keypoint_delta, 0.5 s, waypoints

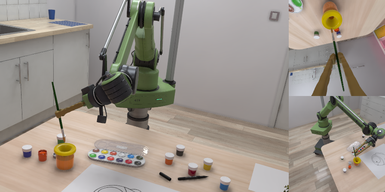R -250 465 1034, -76 55 36, -42 0 -91, 6. Camera 671, 3 34 94, 100 -9 0

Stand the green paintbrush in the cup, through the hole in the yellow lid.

R498524493499500500499500500
